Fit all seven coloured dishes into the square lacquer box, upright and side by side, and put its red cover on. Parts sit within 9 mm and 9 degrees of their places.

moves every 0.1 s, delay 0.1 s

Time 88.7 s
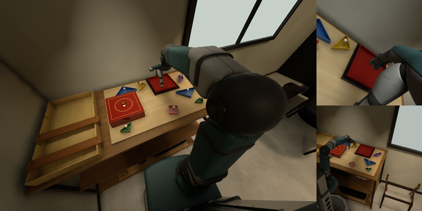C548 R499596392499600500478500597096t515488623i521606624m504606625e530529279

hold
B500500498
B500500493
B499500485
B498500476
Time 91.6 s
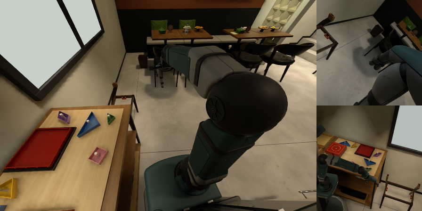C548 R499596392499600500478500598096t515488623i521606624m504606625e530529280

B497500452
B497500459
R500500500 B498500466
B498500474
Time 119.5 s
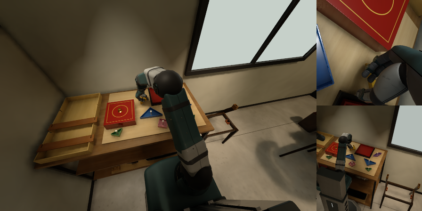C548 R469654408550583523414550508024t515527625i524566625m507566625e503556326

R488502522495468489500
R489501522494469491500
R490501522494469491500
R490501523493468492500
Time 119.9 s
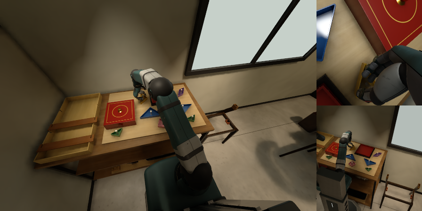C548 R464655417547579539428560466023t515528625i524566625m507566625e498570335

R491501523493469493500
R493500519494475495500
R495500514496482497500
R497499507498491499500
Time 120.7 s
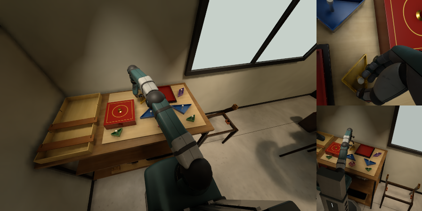C548 R460655426536580548452560436023t515528625i524566625m507566625e494592343

R501511501
R501515501
R500515500
R500515500
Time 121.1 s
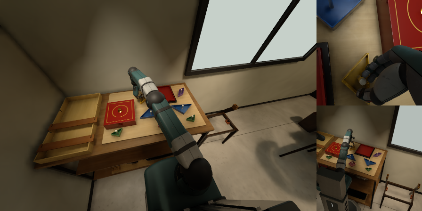C548 R460661426536580548452560436023t515528625i524566625m507566625e494594343

R501513500
R501508501
hold
R500500500
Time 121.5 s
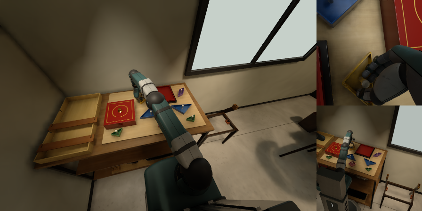C548 R460664426536580548452560436023t515528625i524566625m507566625e493595344

hold
Rt500505500i500495500m500496500
R500501500
R499501500t500505500i500495500m500496500
R499502500t500505500i500495500m500496500
R499502500t500500499i500497500m500496501
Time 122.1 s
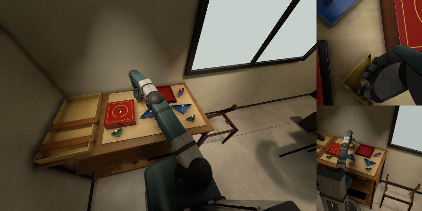C548 R460665426536580548452560436014t515532625i524561626m506561625e493595344

R499502500i500501500m500496501
R500503500t500504499i500499500m500501500
R500503500
hold
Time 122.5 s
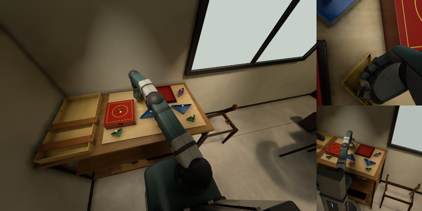C548 R460665426536580548452560437013t515531625i524559626m506558625e493596344

R500503500
hold
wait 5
R500493500
R500484500
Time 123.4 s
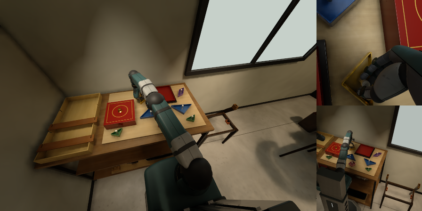C548 R460665426536580548452560437012t515531625i524559626m506559624e493596344

R500474500i499499499
R501471500500501500500m500499499
R503472500500506500500
R506476500500512500500
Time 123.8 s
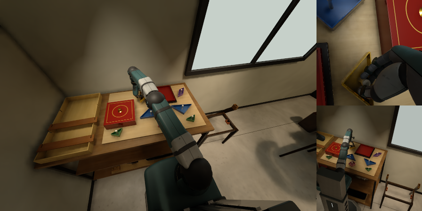C548 R460655426537580548451560437012t515534625i524561626m506561625e494593343

R508483500501517500500m500499500
R509490501501520501500
R510494501501522501500
R511496501500523500500
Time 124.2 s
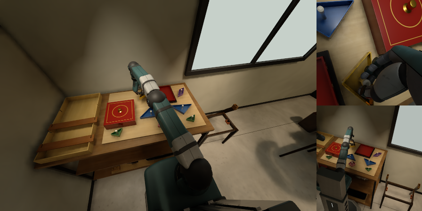C548 R464649426547580538436560452012t515534625i524561626m506561625e495591344

R511498500500524501500
R511500501501524501500
R512499501501525501500
R513499501501525501500
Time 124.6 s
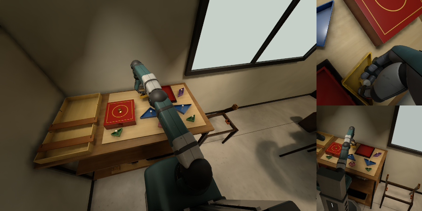C548 R469648426557580520423560477012t515534625i524561626m506561625e498591345

R512500501501525501500
R513499501501525501500
R513499501500525501500
R513499502500525501500
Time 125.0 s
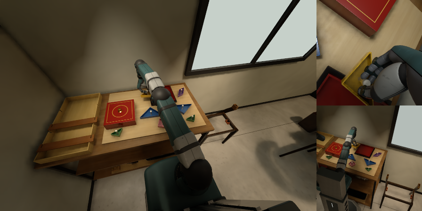C548 R474648425559581499419559507012t515534625i524561626m506561625e501588345

R513500501501525501500
R514500501501525501500
R514499501501525501500
R514499501501525501500
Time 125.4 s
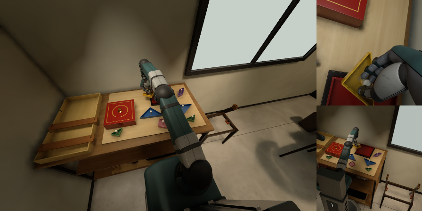C548 R479648425553582479426557536012t515534625i524561626m506561625e505584345

R514499501501525502500
R514499500501525502500
R514500500500525502500
R514499500500525502500
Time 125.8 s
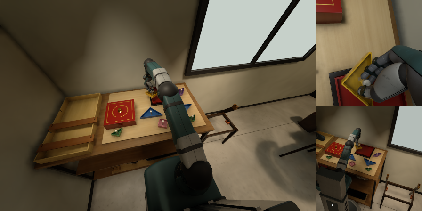C548 R485648424541583462443555561012t515534625i524561626m506561625e509579345

R515499500500525502500
R515499500501525502500
R514501499501524502500
R513502499500522502500
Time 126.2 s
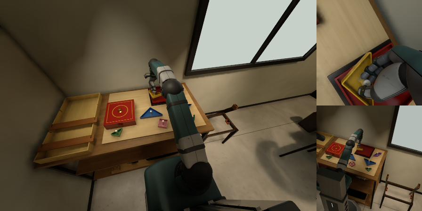C548 R490648424522584451467554578012t515534625i524561626m506561625e514574343

R509508500500514501500
R504513500500506500500
R501510500500502500500
R500504500
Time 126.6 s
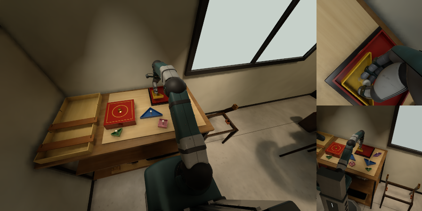C548 R493652424512585448481553582012t515534625i524561626m506561625e515574343

hold
hold
R500501499
R501502497500501500500
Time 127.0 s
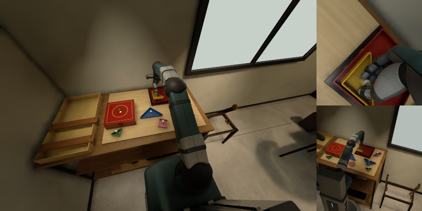C548 R493652424512585448481553582012t515534625i524561626m506561625e515574343

R501504498
R501506499
R500509500
R500510500
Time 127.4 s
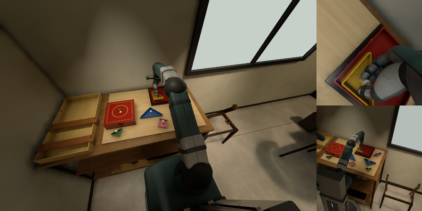C548 R493655423512585448482553583012t515534625i524561626m506561625e515574343

R500511500
R500511500
R499510498
R497508497
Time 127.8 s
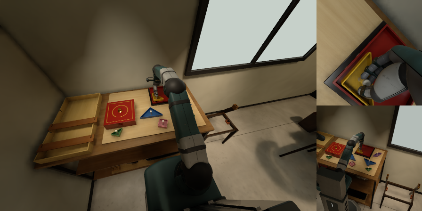C548 R493659423512585448482553583012t515534625i524561626m506561625e515575344

R497505496
R497503497
R498501498
hold
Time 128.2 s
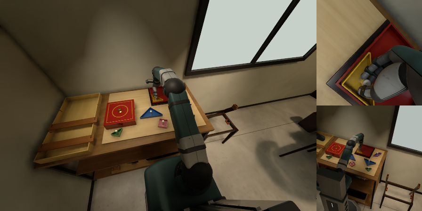C548 R492661422511585448481553583012t515534625i524561626m506561625e514575344

hold
hold
Rt500501500i500499500
Rt500499500i500501500m500501500
Rt500498500i500502500m500502500
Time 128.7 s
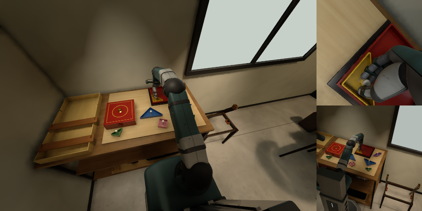C548 R491661422511585448481553583013t515533625i524561626m506561625e514574344

Rt500496500i500504500m500505500
Rt500495500i500505500m500505500
Rm500503500
Ri500502500
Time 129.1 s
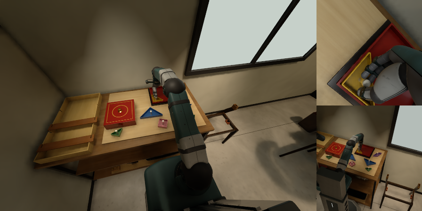C548 R491661422511585448481553583021t514529625i524565626m506565625e514574344

hold
R500500501
R500499502
R500494502
R500485501
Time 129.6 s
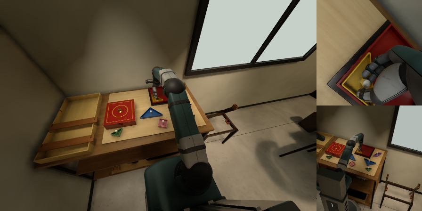C548 R491661422511585448482553583023t514528625i524566626m506566625e514575344

R503478501500503500500
R507474502500507500500t501500500
R514479506499515501500
R522489509498524501500
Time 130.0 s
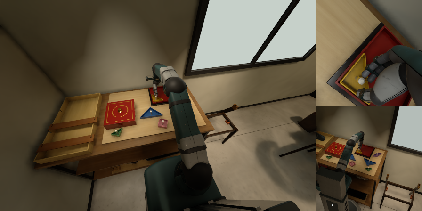C548 R493652423507585447487553584023t515528625i524566626m506566625e516572343

R528497512498531502500
R530500512499533502500
R530500511499533502500
R530500510499533502500
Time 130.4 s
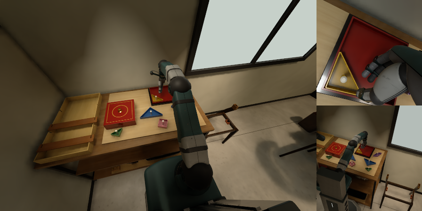C548 R503650427482583448522555580023t515528625i524566626m506566625e523573344

R531500511499533501500
R530500510499532501500
R530500510499532501500
R530500510499533501500
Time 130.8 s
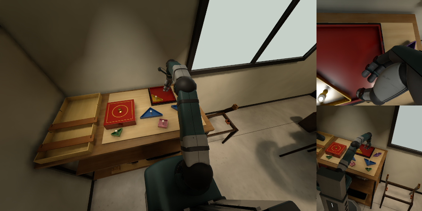C548 R515650432458582461555557561023t515528625i524566626m506566625e529574345

R530500510499533501500
R529501509499533501500
R529500509499533501500
R528500509499533501500
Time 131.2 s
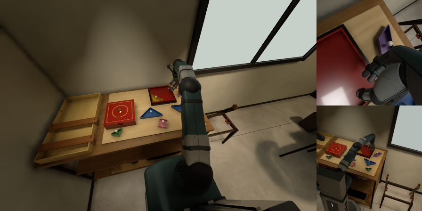C548 R527650437443581484576559528023t515528625i524566626m506566625e535576347

R529500510499533501500
R529500510499533501500
R528500510499533501500
R527500510499533501500
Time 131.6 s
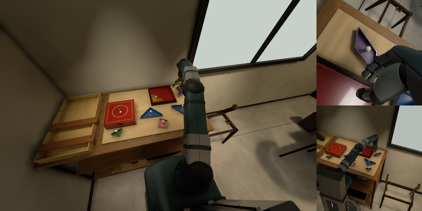C548 R539650442441580511579560489023t515528625i524566626m506566625e539581348

R527501510499533500500
R527502510499532500500
R523506508499527500500
R515514506499519500500
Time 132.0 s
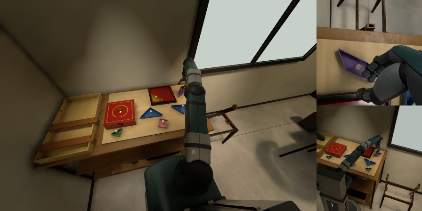C548 R551651447451580535565560454023t515528625i524566626m506566625e544590351

R508514503500510500500
R503508501500504500500
hold
hold
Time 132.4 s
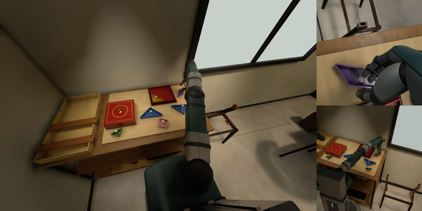C548 R554655449456580541558560445023t515528625i524566626m506566625e544594352

hold
R500506500
R501511500
R501515500
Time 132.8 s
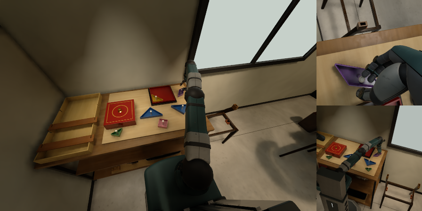C548 R554657449456580541558560445023t515528625i524566626m506566625e544595352

R501515500
R500515499
R500513500
R500508500
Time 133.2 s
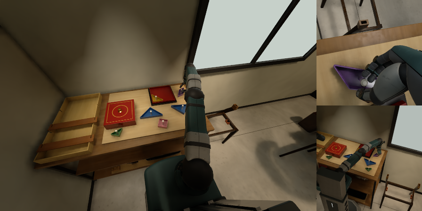C548 R554663448456580541558560445023t515528625i524566626m506566625e544596352

hold
hold
hold
R500501500t500506500i500494500m500496501
R500502500
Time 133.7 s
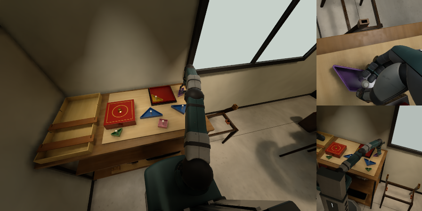C548 R554664448456580541558560445021t515529625i524565626m506564625e544596353

R500503500t500506500i500494500m500495500
Rt500501500i500493500m500494500
R501502500i500494500m500494500
R500503500t500504499i500498499m500499499
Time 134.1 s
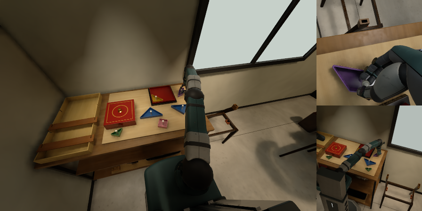C548 R554665448456580541558560445013t515530625i524558626m506558626e545596353

R500503500m500501499
hold
R500502499
hold
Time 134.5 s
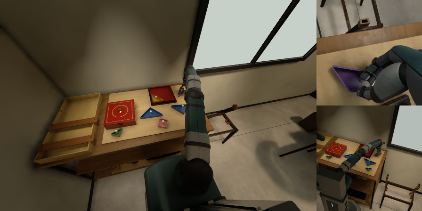C548 R554665448456580541558560445012t515531625i524558625m506557624e545596352

hold
hold
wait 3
R500492500
R500482500
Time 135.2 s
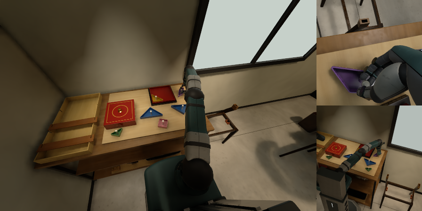C548 R554665448456580541558560445012t515532625i524559625m506559625e545596352

R500473500
R500470499501499500500
R496470498501494500500
R492474495500488500500
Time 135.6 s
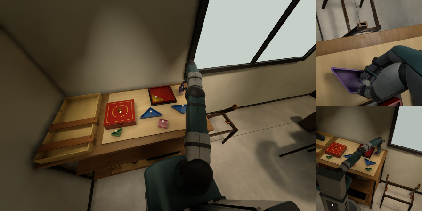C548 R553653448455580540560560448012t515533625i524560626m506560625e544590351

R488482493500482500500
R486490493501478500500
R484495492501475500500
R483498491501474500500
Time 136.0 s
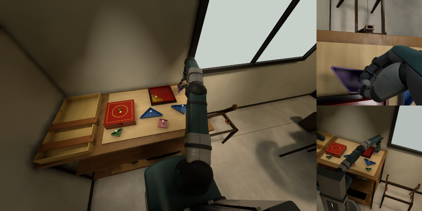C548 R547648444445580526573561468012t515533625i524560626m506560625e542582349

R483500491501474500500
R483500492501474499500
R483499492501474499500
R482499492501474499500
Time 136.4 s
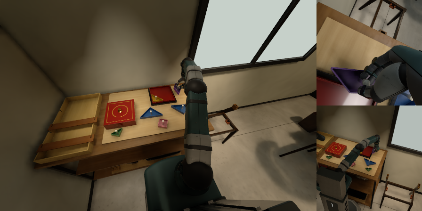C548 R540648440440580505580560498012t515533625i524560626m506560625e540577346

R482500492501474499500
R482500492501474499500
R482499492501474499500
R481499492501474499500
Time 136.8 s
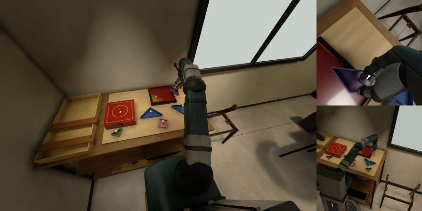C548 R532648436443581484576559529012t515533625i524560626m506560625e536573345

R481499492501474499500
R482499492501474499500
R482500491501475499500
R481499492501475499500
